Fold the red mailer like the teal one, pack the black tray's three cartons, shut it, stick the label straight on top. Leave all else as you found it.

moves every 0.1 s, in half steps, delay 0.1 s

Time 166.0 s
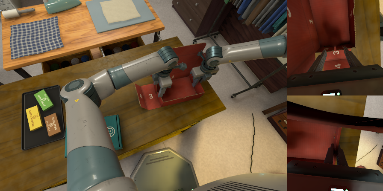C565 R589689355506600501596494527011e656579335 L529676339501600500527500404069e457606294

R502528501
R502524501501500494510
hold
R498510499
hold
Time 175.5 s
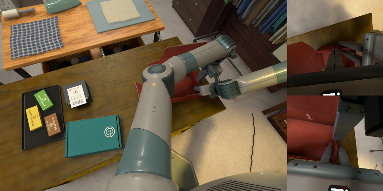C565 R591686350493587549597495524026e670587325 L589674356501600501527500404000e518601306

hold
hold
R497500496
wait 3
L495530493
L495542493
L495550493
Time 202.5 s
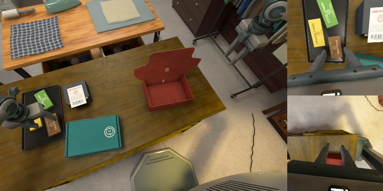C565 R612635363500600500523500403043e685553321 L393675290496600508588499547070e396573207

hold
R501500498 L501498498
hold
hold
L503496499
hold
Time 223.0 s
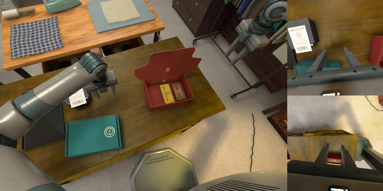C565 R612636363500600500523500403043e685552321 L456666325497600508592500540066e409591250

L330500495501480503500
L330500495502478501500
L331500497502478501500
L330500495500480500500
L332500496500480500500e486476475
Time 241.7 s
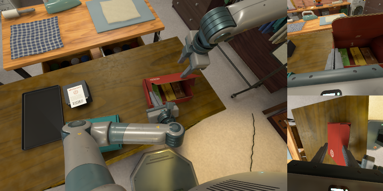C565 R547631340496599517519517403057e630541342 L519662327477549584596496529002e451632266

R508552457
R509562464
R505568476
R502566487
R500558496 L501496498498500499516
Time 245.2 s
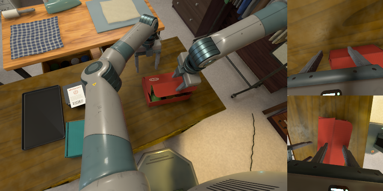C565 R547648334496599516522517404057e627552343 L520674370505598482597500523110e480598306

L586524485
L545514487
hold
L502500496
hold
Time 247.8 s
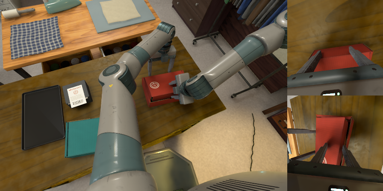C565 R548670336489590541522543412058e623572343 L533678367504599484597500525110e485602306

R501498498472502493500
R501500498469502491500 L499498497
R501506494464502491500 L480486512
R504514488460502491518 L459474528
R503524481465500494500 L440462544
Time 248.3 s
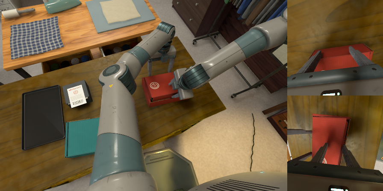C565 R548670335494596526523526406058e624568343 L533678367504599483597500525110e485602306

R502530479474500494500e494510499 L436460546
R503532481 L452468532
R500526487492500498500 L474480516
hold
hold
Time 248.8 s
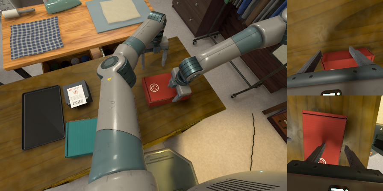C565 R548675333498600509524509403076e624570343 L523672375505598483597500525110e485595309

hold
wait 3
L497498496
hold
hold
R502482496 L485474495500500500493
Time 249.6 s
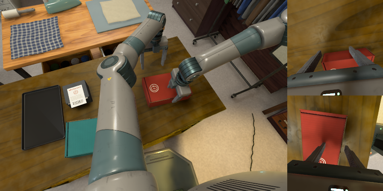C565 R548676333498600509524509403076e624570343 L522672375505598483597500525110e485595309

R502462496 L472450493
R501444498 L462428492
R499440497 L457422487501500498493e445468499
R497454496 L441420475506492496500e406478482
R499474497 L425420458512482495500e369490458
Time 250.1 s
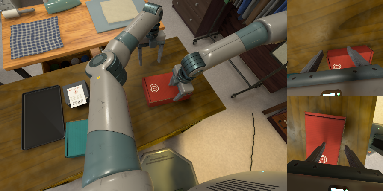C565 R549667332497600508524509403076e625564343 L515660374505599484597499525096e474591307

L412432440519470489492e338514430
L408452424523460485500e328530402
L406472412528452480493
L402484401534442477500
R501498498500500500489 L395490389538436474492
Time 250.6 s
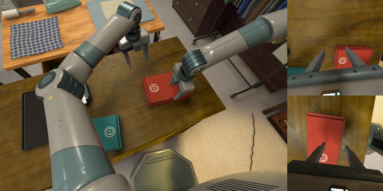C565 R548666332498600508524508403076e625564343 L499651362515599501588486546081e446595293

R501486498501482498500 L389494379542430474500
R500468500499458497483 L385496372543428472493
R499454506499438497500e499448502 L387496373542430474500
R500450513497430496500 L391494378542432474500
R498454521497432496489 L398494388539436477493e415450273
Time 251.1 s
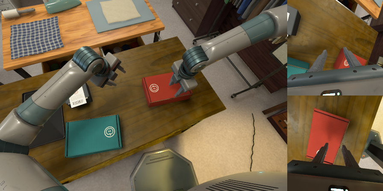C565 R548661333497600507545508411054e626560344 L476651338522589539553455572066e414603249

R498460526497436496500 L407494397538442479500e431414304
R496468529497440496489 L415494403535446480492e447398330
R497474532499444497500 L423496409532450480500e461396355
R496480534499446497500 L427494414530454481500e476406378
R496484534499450497500 L431494418529456483500e485414401
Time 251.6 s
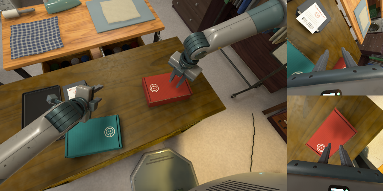C565 R547654339497600504581505441032e626550343 L455650317510571569511430571051e398584203

R496488530499456497489 L440496427525460486493
R498492521498466499500 L457498447520470488500
R500494513500478500500 L471500469513480491500e503484468
R500496509500484500500 L481502484510488494500e508510471
R501496507500488500500 L488504489506490496500e513532466
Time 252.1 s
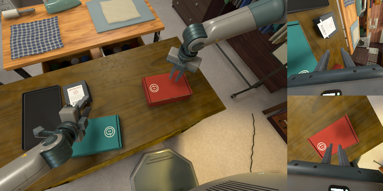C565 R546653344497600503592504460021e625550343 L446650307501562579493422562044e397574193

R499496506500488500500 L485504486506490496500e519542454
R502496505500490500500 L481502484506488496500e521544450
R502496505501490498500 L478504482508488497500e520538452
R502498505501490498500 L478504482507488499500e518532460
R501496507500488500500 L481504484507490499500e519530463
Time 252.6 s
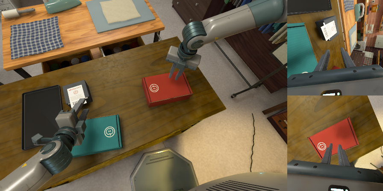C565 R546652345498600502595503468021e625549343 L442651304497558582485419557044e401582183

R501498507500488500500 L482502487506490496500e521532459
R501496507500490500500 L483504485506490496500
R502496505500490500500 L483502485506490496500
R502496505500490500500 L483504485506490496500
R501496507500488500490 L480506486506488496492e526536462
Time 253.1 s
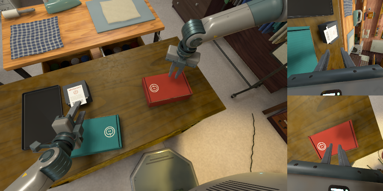C565 R545652347498600502597503476021e625549343 L438653302492554584480417552044e405587175

R497494519499472497500 L459532497e539562459
R494490533499450497487 L434566511e551588461
R493486546497432496500 L434568516e544580475
R492484552497426496500 L456546511e528552489
R494488542499440497500 L482516504502500501500e512522499
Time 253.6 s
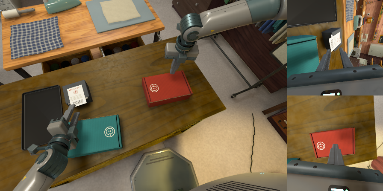C565 R544650354499600500600501508000e622549344 L428662303490553584477416550036e413600169

R499492524 L498502499e504506502
hold
R503496499500496500500
R501498498
hold
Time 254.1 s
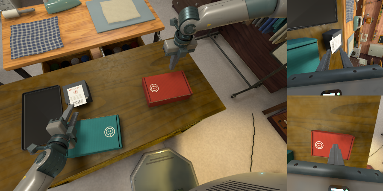C565 R543649357500600500597500524000e621549344 L428663303490552585477416549036e414601168

hold
L503498499
hold
R505498498
hold
hold
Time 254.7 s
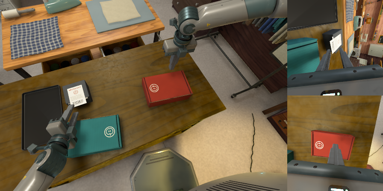C565 R543649357500600500597500524000e621550344 L428663303490552584477416549036e414601168

hold
L501514516500502500500e506526514
L501530534500504500500e516552526
L500542549500506500500e521568538
L501542556e522570545
L500532549500504500500e517554542
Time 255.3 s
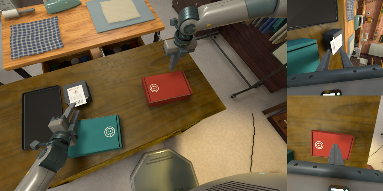C565 R544649357500600500597500524000e621550344 L427667308491553585478416550036e416607171

L501522538500502500487
L501504525
L497492519
L497490519502500501477
hold
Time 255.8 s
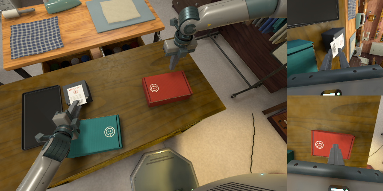C565 R543649356500600500597500524000e621550344 L427671314492553584478417551009e417614177

hold
hold
hold
hold
hold
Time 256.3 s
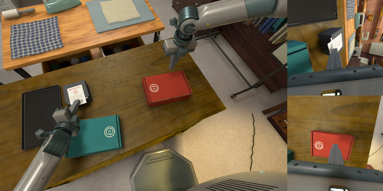C565 R544649357500600500597500524000e622549344 L427671317492553585479416550000e417614178

hold
hold
hold
hold
hold
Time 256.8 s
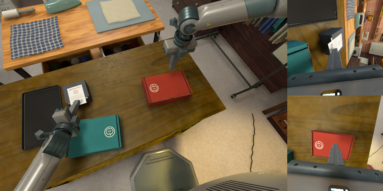C565 R543649357500600500597500524000e621550344 L426671316492553585479416550000e417614178

L504496497
hold
hold
L505480476493494501500
L509466455487488503518
L510466449487488503500
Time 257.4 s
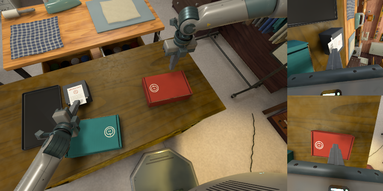C565 R543649357500600500597500524000e621550344 L427670316492553584479416551000e417614177

L511480461492492503535
L505498482
L500510504e497504514
L496522525e498516530
L496528538e499526542
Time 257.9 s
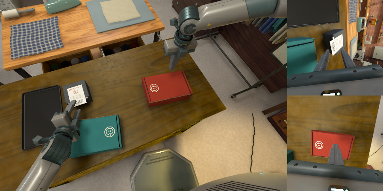C565 R544649357500600500597500524000e621550344 L428667309486558581477419554045e417611174

L494530542e504532545
L497526537e505528538
L499514524e503518529
L501506512e501510516
Le500504509
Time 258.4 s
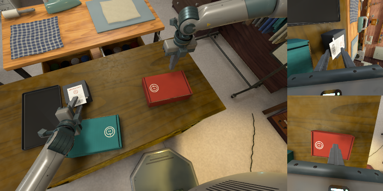C565 R543649357500600500597500524000e621549344 L426673317486558581477419554045e418616181

hold
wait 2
L504488496
L505478494500500500486
L504478493
hold
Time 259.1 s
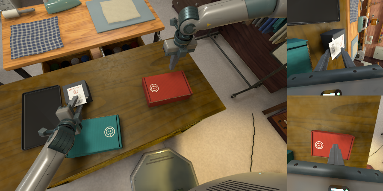C565 R543649357500600500597500524000e621550344 L427671317487558581477419554030e417616181

hold
hold
L504496497500502500470
hold
hold
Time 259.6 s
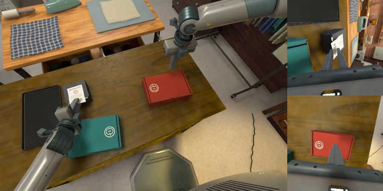C565 R544649357500600500597500524000e621550344 L427670316487558581477419554000e417615181

L502500501
hold
hold
hold
hold
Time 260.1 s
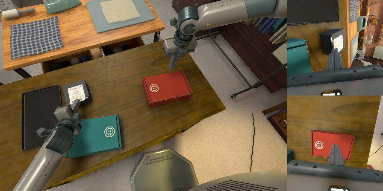C565 R543649357500600500597500524000e621550344 L427670317487558581477419554000e417615181

L503486495
L505472491
L509450482
L514432471
L533414452
